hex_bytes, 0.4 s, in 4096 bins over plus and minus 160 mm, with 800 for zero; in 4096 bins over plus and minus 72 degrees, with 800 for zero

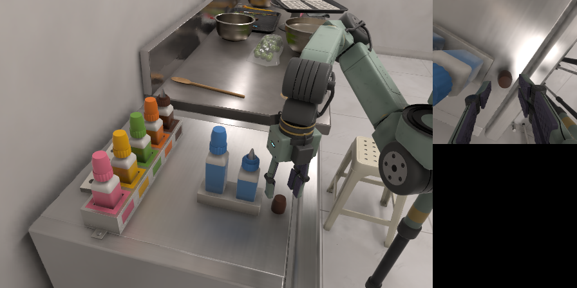R 162 472 506, 0 100 0, 96 0 28, 47. Base. Camera 538, 3 58 81, 100 -5 0

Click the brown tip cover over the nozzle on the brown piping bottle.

7FD80084C8008008009BF800800800
